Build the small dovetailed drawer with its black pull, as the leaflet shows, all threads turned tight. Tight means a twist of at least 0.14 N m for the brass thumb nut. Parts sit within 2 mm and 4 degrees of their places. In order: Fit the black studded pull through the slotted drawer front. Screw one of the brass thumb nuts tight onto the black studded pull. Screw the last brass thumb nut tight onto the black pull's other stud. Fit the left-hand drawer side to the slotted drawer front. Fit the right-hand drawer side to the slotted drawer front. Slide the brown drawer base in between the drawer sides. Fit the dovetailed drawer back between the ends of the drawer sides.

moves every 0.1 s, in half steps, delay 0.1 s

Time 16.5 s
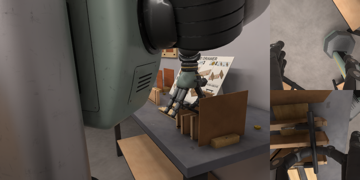C513 R550559412499600499405499469005t500485629i523585643m500509631r477586642e599456368 L404526463500600501588500453126t500576645i523426647m500426647r477426647e358436405

Ri500499501r500501499
Rt500498500i500497502
Rm500502500r500499501
Rt500497500i500506496m500505500r500505497
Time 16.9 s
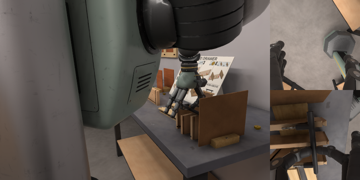C513 R549559412499600499405499469007t500484629i523583644m500509631r477586641e600457368 L403526463500600501588500453126t500576645i523426647m500426647r477426647e358436405

Rt500495500i500510494m500508500r500510493
Rt500496500i500515490r500511492
Rt500498500i500509493r500507495
Ri500508494
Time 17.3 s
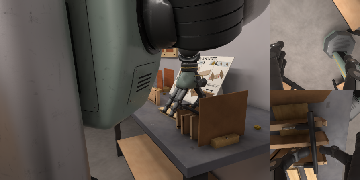C513 R549559412499600499405499469018t500480629i523593637m500517631r477595636e600457368 L403526463500600501588500453126t500576645i523426647m500426647r477426647e358436405

Rt500501500i500507494m500501499r500505496
R500496498t500501500i500506495r500505495
R500480498t500497500i500503497m500503500
R502464498i500503497r500503497
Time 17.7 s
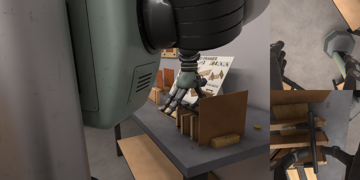C513 R549559412499600499405499469019t500481629i523600632m500518631r477600632e599456368 L403526463500600501588500453126t500576645i523426647m500426647r477426647e358436405

R502460498i500504497m500503500r500502498
R500464498
R500476498i500503497
Ri500501499r500502498
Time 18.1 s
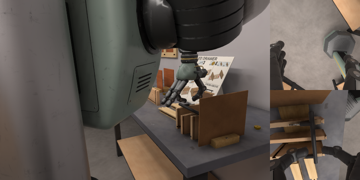C513 R549551412499600499405499469025t500478629i523602630m500521631r477598633e599453366 L403526462500600501588500453126t500576645i523426647m500426647r477426647e358436405

hold
hold
Rr500507493
Rt500494507i500496504m500506506r500504497
Rt500479516i500487510m500522515r500494504
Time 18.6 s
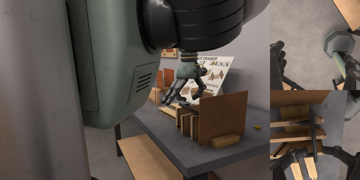C513 R549550412499600499405499469026t500477629i523603629m500521631r477597634e599452365 L403526463500600501588500453126t500576645i523426647m500426647r477426647e358436405

Rt500462517i500478515m500541517r500482511
Rt500457510i500477513m500545509r500481511
Ri500482509r500483509
Rt500482499
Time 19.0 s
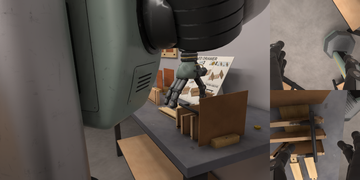C513 R549550412499600499405499469108t500439647i523581644m500565648r477582643e599452365 L403526463500600501588500453126t500576645i523426647m500426647r477426647e358436405

Rt500490498m500505499
hold
R501496496t500501499i500498500m500499500r500497500 Lt500498500i500502500m500502500r500502500
R501480496t500506499i500495500m500494500r500494500e497484492 L501496496t500495500i500505500m500505500r500505500e506492499
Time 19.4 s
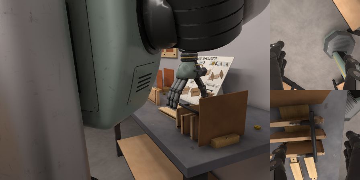C513 R549550412499600499405499469126t500426645i523574647m500574647r477574647e599452366 L403526463500600501588500453126t500576645i523426647m500426647r477426647e358436405

R502466498t500509500i500492500m500491500r500492500 L501492496t500492500i500508500m500508500r500508500e512484496
R500472498t500510500i500490500m500490500r500490500 Lt500490500i500510500m500510500r500510500e510488499
Rt500509500i500489500m500490500r500490500 Lt500490500i500510500m500510500r500510500
Rt500508499i500489499m500490499r500490499 Lt500491500i500511500m500511500r500511500
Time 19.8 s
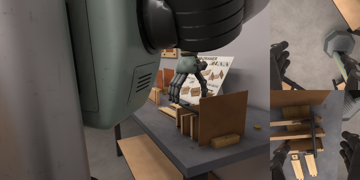C513 R549545412499600499405499469109t500436646i523564647m500563647r477564647e599449364 L404525462500600501588500453112t500566645i523436647m500436647r477436647e360434404

Ri500489499m500490499r500490499 Lt500493500i500511500m500511500r500511500
Rt500505500i500489500m500489500r500490500 L500498498t500494500i500511500m500511500r500511500
Rt500506500i500489500m500489500r500490500 Lt500494500i500511500m500511500r500511500
Rt500507500i500489500m500489500r500489500 Lt500493500i500511500m500511500r500511500
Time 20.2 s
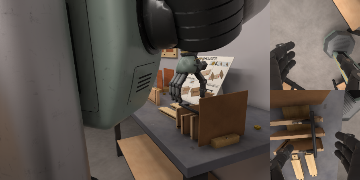C513 R549546412499600499405499469090t500442645i523550646m500550647r477551647e598449364 L404525463500600501588500453091t500558646i523449647m500449647r477449647e360434404

Rt500509500i500489500m500489500r500489500 Lt500492499i500511500m500511500r500511500 B500503497
R502498498t500509500i500488500m500488500r500488500 Lt500491499i500511500m500511500r500511500 B500510492
Rt500510500i500488500m500488500r500488500 Lt500490500i500512500m500512500r500512500 B500518484
Rt500510500i500488500m500488500r500488500 Lt500490500i500512500m500512500r500512500 B500526477
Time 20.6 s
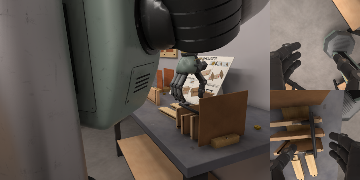C513 R549546412499600499404499470068t500451645i523537646m500537647r477538647e597449363 L404524464500600501587501452070t500550645i523462647m500462647r477462647e359434406

Rt500510500i500488500m500488500r500488500 Lt500490500i500506500m500506500r500506500 B500534471
Rt500509500i500488500m500488500r500488500 Lt500490500i500505500m500505500r500505500 B501541465
Rt500510500i500495500m500495500r500495500 Lt500490500i500504500m500504500r500504500 B502547458
Rt500511500i500495500m500495500r500495500 Lt500489500 B502552453
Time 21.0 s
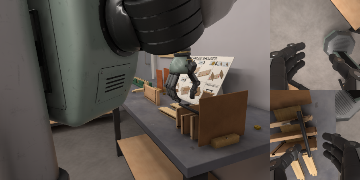C513 R542545412499600499402499480044t500461645i523523646m500523647r477524647e587449359 L402525478500600501582501443051t500539645i523471647m500471647r477471647e353434422

Rt500512500r500496500 Lt500498499i500502499m500502499r500502499 B502557449
Rt500513500m500498500r500497500 Lt500491498i500506499m500506499r500506499 B502561446
Rt500503499i500498500m500498500r500497500 Lt500498500i500501500m500501500r500501500 B502565443
Rt500502499i500500501m500499500r500499500 Lt500495500i500499500m500499500r500499500 B503565442
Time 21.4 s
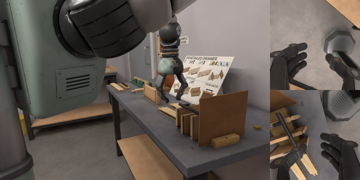C513 R531545413499600499400499495028t500474645i523520646m500520647r477520647e568449354 L404525500500600501572500431038t500531644i523476646m500476646r477476646e346434452

Rt500503500i500500501m500501500 Lt500495500i500501500m500501500r500501500 B503568439
Rt500503500i500499500m500499500r500499500 Lt500498500i500499500m500499500r500499500 B503568440
Rt500501500i500500499m500501500r500501500 Li500499500m500499500r500499500 B503568440
Rt500502500 B503565442
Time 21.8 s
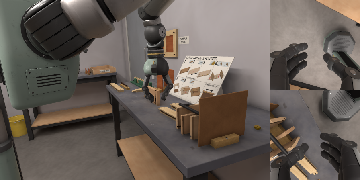C513 R518545417499600499401499514025t500476645i523520647m500520647r477519647e544449351 L409525526500600501559500419035t500528645i523475646m500475646r477475646e344434488

Rt500502500r500501500 B503562444
B502559447
B502555451
B501549457
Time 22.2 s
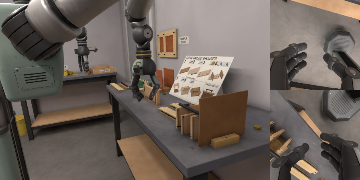C513 R508545422499600499405499530025t500478645i523520646m500520647r477520647e522449353 L419525547500600500544500410036t500528645i523474646m500474646r477474646e348434522

B501543462
B501538467
B501530473
B500522480
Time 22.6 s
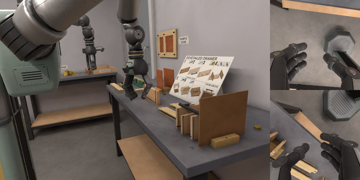C513 R501545426499600499409499540024t500478645i523520646m500520647r477520647e506449356 L426525561500600500534500406036t500528645i523474646m500474646r477474646e355434545

B500515487
B500507494
hold
hold
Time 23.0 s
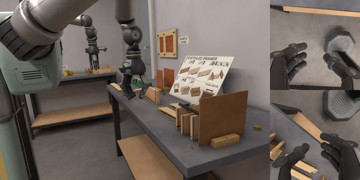C513 R499545428499600499410499543024t500478645i523520646m500520647r477520647e501449358 L429525565500600500531500405036t500528645i523474646m500474646r477474646e357434554

hold
hold
hold
hold
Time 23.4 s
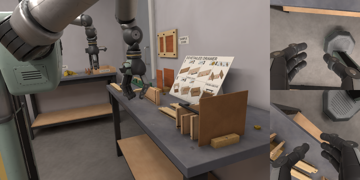C513 R500545427499600500410499543024t500478645i523520646m500520647r477520647e501449358 L429525565500600501531500405036t500528645i523474646m500474646r477474646e357434553

L498500496498498499500
L501502496497494498500
L502506497495490496500
L502510497492486494500
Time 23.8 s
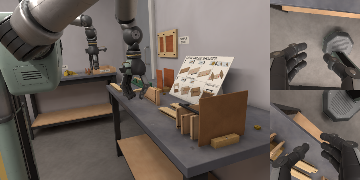C513 R500545427499600500410499543024t500478645i523520646m500520647r477520647e501449358 L430525565502600499534498406036t500528645i523474646m500474646r477474646e357435554

L504514495488482493500e487536520
L507518495486478492500e486546524
L512524491483474492500e486552527
L517528488479472491500e489558530
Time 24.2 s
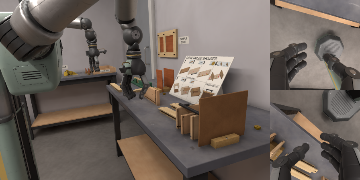C513 R499545428499600500410499543024t500478645i523520646m500520647r477520647e501449358 L431529564508599490547487413036t500528645i523474646m500474646r477474646e354442557

L522532482476470491500e492566532
L527534478475470493500e500572533
L534536473472470496500e508578535
L542536466468470498500e516582535
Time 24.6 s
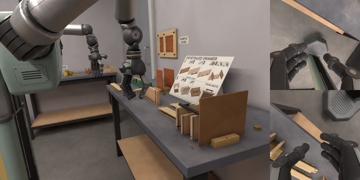C513 R499545428499600500410499543024t500478645i523520646m500520647r477520647e501449358 L437537560518595475564469429036t500528645i523474646m500474646r477474646e352456564

L551536458467470500500e526588535
L559536450468472502500e537584534
L566532442467476507500e552580534
L569530435467480510500e566576529
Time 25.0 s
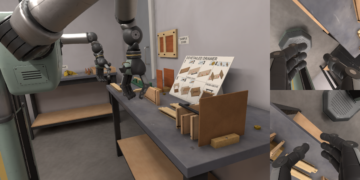C513 R499545428499600500410499543024t500478645i523520646m500520647r477520647e501449358 L449545551524586456577455455036t500528645i523474646m500474646r477474646e357473571

L571524429472482513500e577568525
L572520424474484517500e585558521
L570514420478488521500e598542518
L570510417483492525500e609528510
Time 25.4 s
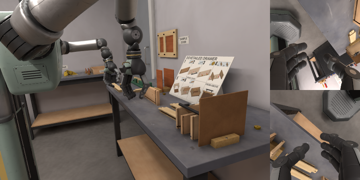C513 R500545428499600500410499543024t500478645i523520646m500520647r477520647e501448358 L465551535522577440587457475036t500528645i523474646m500474646r477474646e373488577

L569504415489492527500e620520505
L564500418495492529500e619500497
L555500426501492528500e613486489
L551498435507494526500e612470484
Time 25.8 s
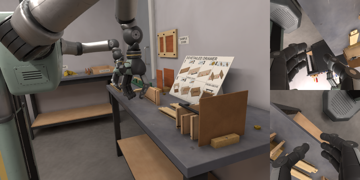C513 R500545428499600500410499543024t500478645i523520646m500520647r477520647e501449358 L479552518509576436595474483036t500528645i523474646m500474646r477474646e397492578

L544498443515492527500e608456476
L540496455521490524500e600446467
L537492466526488523500e592444463
L534490479528488519500e583434456
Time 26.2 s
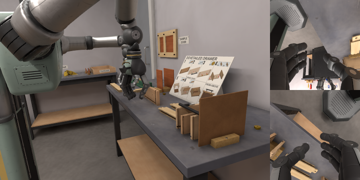C513 R500545427499600499410499543024t500478645i523520646m500520647r477520647e501449358 L489552508497583445599495488036t500528645i523474646m500474646r477474646e419483573

L533490490530486516500e573430453
L530486501533482513500e562430450
L528482509533482510500e552430450
L528482517531482506500e542434449
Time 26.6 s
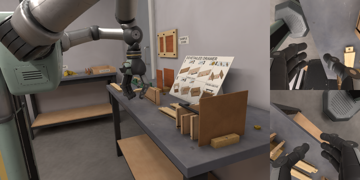C513 R500545427499600500410499543024t500478645i523520646m500520647r477520647e501448358 L497550507492593464600509501036t500528645i523474646m500474646r477474646e435468563

L526478523530482503500e535438449
L521476524529482502500e525440451
L520474523526482500500e520448455
L519474525524484499500e516456460
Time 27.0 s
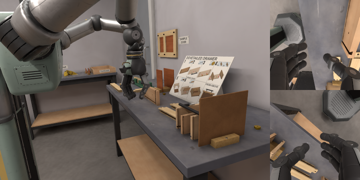C513 R500545427499600500410499543024t500478645i523520646m500520647r477520647e501449358 L502545512492598484598510517036t500528645i523474646m500474646r477474646e442454553

L514478521520488498500e514466466
L511480519517490498500e511472470
L509484515512492497500e509480476
L505488509507494498500e505488484
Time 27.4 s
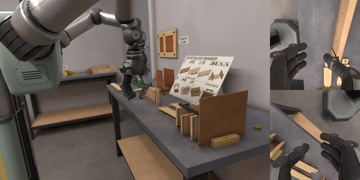C513 R500545427499600500410499543024t500478645i523520646m500520647r477520647e501448358 L506541517494600497596506527036t500528645i523474646m500474646r477474646e444446545

hold
hold
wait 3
L496496499
hold
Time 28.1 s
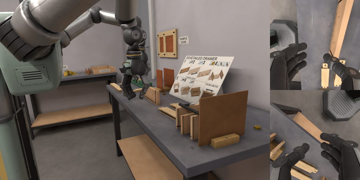C513 R500545427499600500410499543024t500478645i523520646m500520647r477520647e501449358 L507540518495600499596505529036t500528645i523474646m500474646r477474646e444444544

L497498498
hold
hold
R513500493502492494500 L522514507
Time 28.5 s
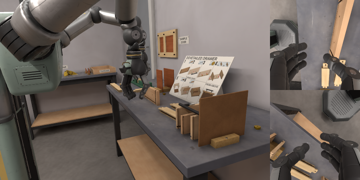C513 R500545427499600500410499543024t500478645i523520646m500520647r477520647e501449358 L506540518495600499596505529036t500528645i523474646m500474646r477474646e444444544

R531502486503484487500 L549530515502500501500
R553504478503472480500 L572546521
R571506472505464474500 L581552523
R581506465505458468500 L560550517
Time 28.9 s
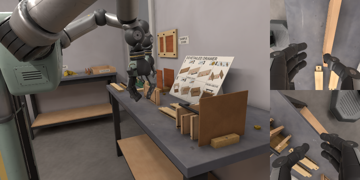C513 R509546424510599502405509529024t500478645i523520646m500520647r477520647e500449355 L518547522494600499596506529036t500528645i523474646m500474646r477474646e451449539

R585506463503454464500e486514446 L534542509e534548483
R587506464500454462500 L510522503e517534498
R588506465496456459500 L500508503
R583508466494460462500
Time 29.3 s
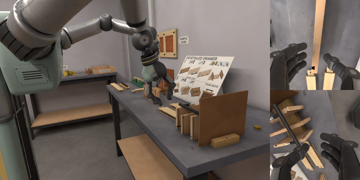C513 R529548416533594511406534497024t500478645i523520646m500520647r477520647e497452343 L525555524494600500596506529036t500528645i523474646m500474646r477474646e459458534

R573508471493464467500
R559512480496474476500e494548462
R537516491497486485500e502542478
R517510498499494492500
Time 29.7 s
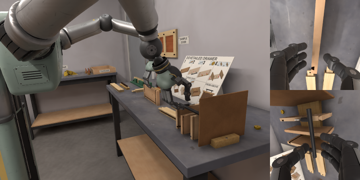C513 R544551411548586516418551475024t500478645i523520646m500520647r477520647e495461332 L526555524494600500596505529036t500528645i523474646m500474646r477474646e459458534

hold
hold
R497498500
hold
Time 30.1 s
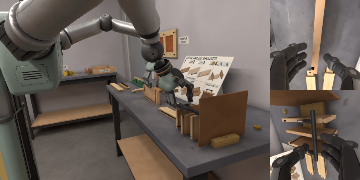C513 R545551411550585517420553473024t500478645i523520646m500520647r477520647e495464331 L525555524495600500596505529036t500528645i523474646m500474646r477474646e459458534

Rt500501500i500499500m500499500r500499500 L497500500t500499500i500501500m500501500r500501500
R504508501499500504500t500503499r500498499 L496508505t500497500
R510516503498502506500t500506498i500498500m500497499r500496499 L494518511498500499500t500499500
R512518504t500501500i500501500m500499500r500499500 L495526509t500498500i500501500m500501500r500501500
